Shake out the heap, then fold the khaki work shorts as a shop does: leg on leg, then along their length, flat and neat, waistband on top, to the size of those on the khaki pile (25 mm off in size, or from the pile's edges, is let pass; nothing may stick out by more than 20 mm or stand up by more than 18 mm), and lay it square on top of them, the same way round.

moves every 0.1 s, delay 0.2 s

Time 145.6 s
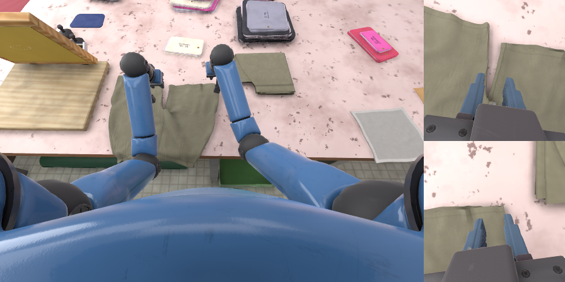C566 R500654401493587549599501513030e528631301 L438648384500588547600501499030e439641290 E500566

hold
hold
hold
hold
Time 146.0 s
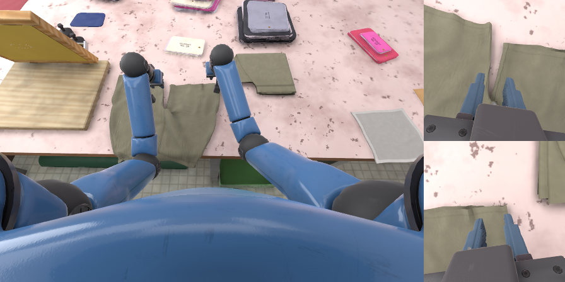C566 R501654401494587549599500513030e531631301 L439649384500588547600500499030e441641289 E500566

hold
hold
hold
R501500499500500500512 L504500495500501500512
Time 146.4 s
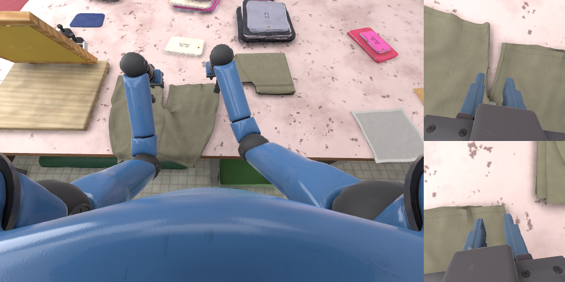C566 R501654401493587549599500513030e530631301 L438649384500588547600500499030e440641290 E500566

R501501499499501500500 L507501488
R501502499 L511503481500502500500
R501502499498502500500 L514505475499504500500
R502504498497502500500 L518506470499505500500
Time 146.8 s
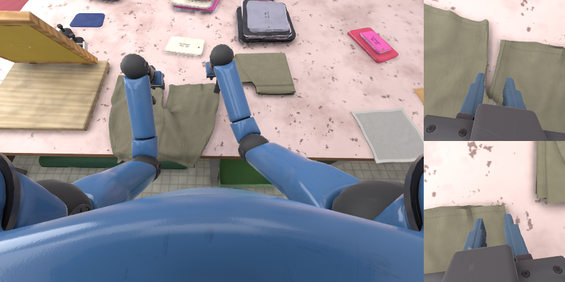C566 R501654400494587548599500512030e530631301 L440649380501588547600500498030e441643285 E500566

R502505498497502499500 L520506468499505500500
R502507499497503499500 L521507466499505500500
R501507499498503500500 L522507466499505500500
R501508499498502500500 L521507466498505500500
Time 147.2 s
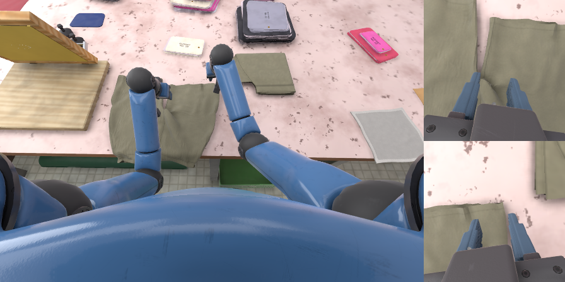C566 R502656400496589545600500509042e529630302 L448652367504589546600500491042e443647274 E500566

R501509500497502500500 L521508466498505500500
R502509501497502500500 L522508467499505500500
R502509501 L522508467499505500500
R501509501 L522508467499506500500
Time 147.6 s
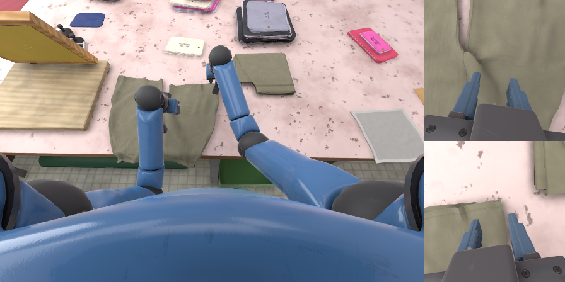C566 R502660400498591541600500505042e529629303 L458655351507590544599501483042e443650260 E500566

R500510502 L522509467499506500500
R500512503 L522509467499506499500
R501513504 L522509467499506499500
R501515504 L522510467498505500500
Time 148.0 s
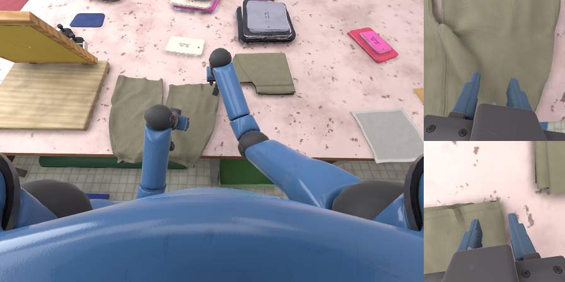C566 R503665401498591541600500504042e530629303 L467659337510590542597501475042e441651247 E500566

R500516505 L520510467498504501500
R500516506 L517509470497502501500
R500515506 L514508473497500500500
R500513505 L511507480497500500500
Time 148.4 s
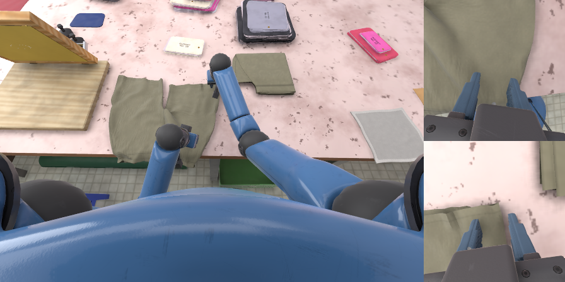C566 R503672403498591541600500504042e530628304 L476663322512591539595501468042e435650238 E500566

R500509503 L507505486
R500504501 L504502493
R500501500 L501500498499500500500
hold
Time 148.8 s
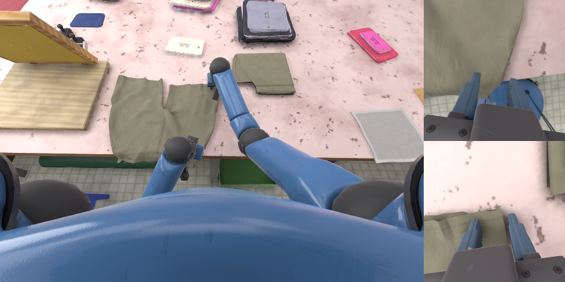C566 R503677405498591541600500504042e530628305 L480666314512592536595500468042e432650236 E500566

L500500500
hold
hold
hold
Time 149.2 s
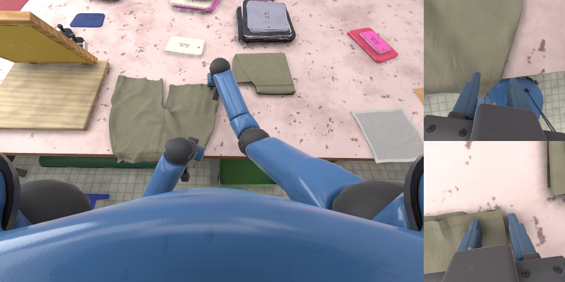C566 R503677405498591541600500505042e530628305 L481666314512593536595500468042e432650236 E500566

L501500500
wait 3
R500501500500500499497
hold
hold
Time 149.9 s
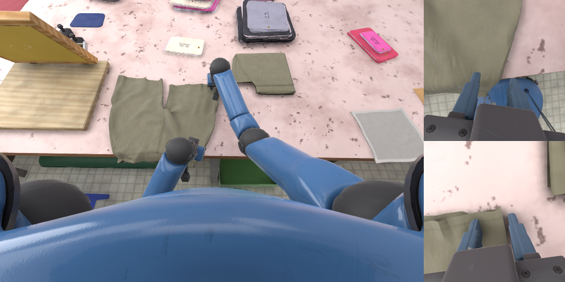C566 R503677405498591541600500505042e530628305 L481666314512593536595500468042e432650236 E500566

hold
R500501500500500500497
hold
R501501500500500500497
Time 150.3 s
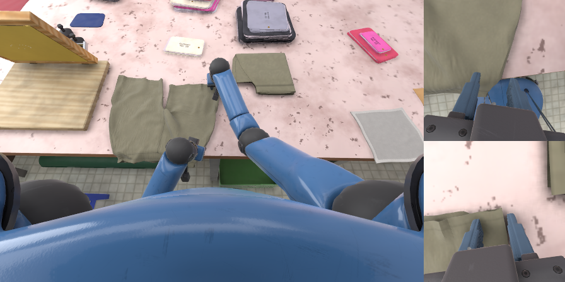C566 R503677405498591541600500505036e530627305 L481666314512593536595500468042e432650236 E500566

hold
R500501500499500500497
hold
R501501500500500500497
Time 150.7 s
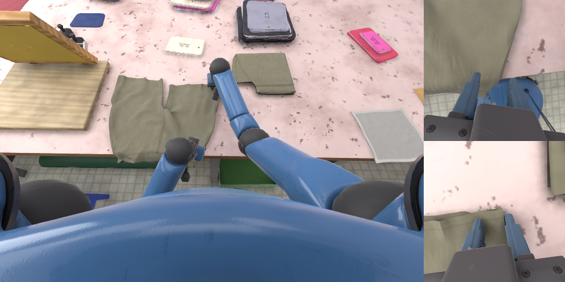C566 R503677405498591541600500505030e530627305 L481666314512593536595500468042e432650236 E500566

hold
R501501500500500499497
hold
R500501500500500500497
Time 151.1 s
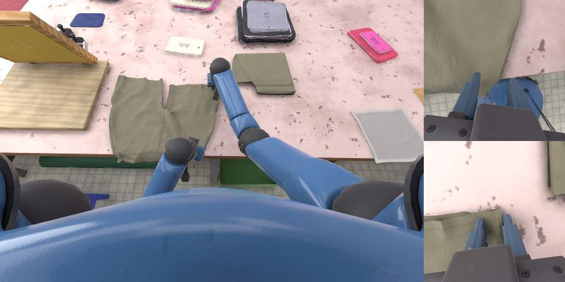C566 R503677405498591541600500505024e530627305 L481666314512593536595500468042e432650236 E500566

hold
R501501500500501500497
hold
R500501500500500500497
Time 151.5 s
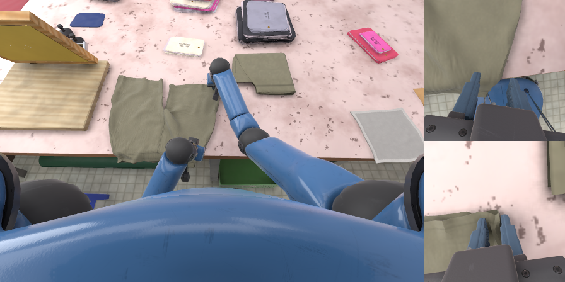C566 R503677405498591541600500504019e530628305 L481666314512593536595500468042e432650236 E500566

hold
R500501500500500500497
hold
R500501500500500499497
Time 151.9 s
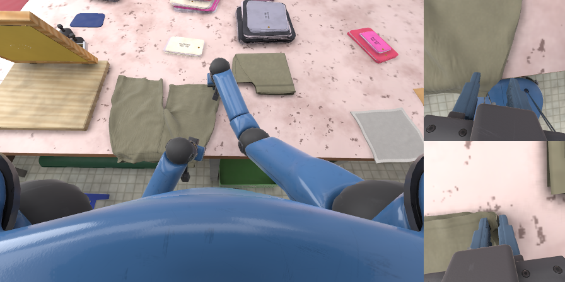C566 R503677405498591541600500504014e530628305 L481666314512593536595500468042e432650236 E500566

hold
R500501501500500500497
hold
hold
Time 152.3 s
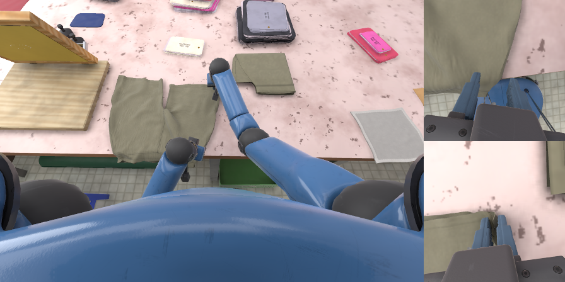C566 R503677405499591541600500504011e530628305 L481666314512593536595500468042e432650236 E500566

R500501500
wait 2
R500501500500500500494
R500501500500500500494
R500501500499500500494
hold
R500501500500500500500
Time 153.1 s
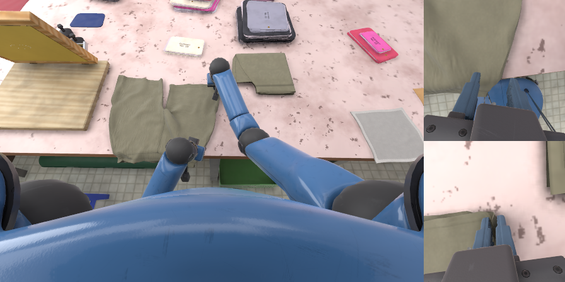C566 R503677405499591541600500504003e529627305 L481666314512593536595500468042e432650236 E500566

hold
R500499502501500500500
R499497504502500500500
R499494506503500501500
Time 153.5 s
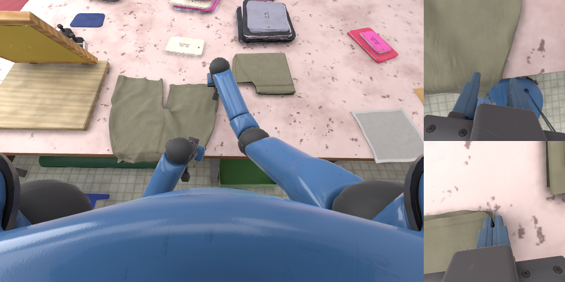C566 R503677405499591541600500504003e530627305 L481666314512593536595500468042e432650236 E500566

R499492508503500501500
R500493510504500501500
R500495512505500501500
R500497513504499501500
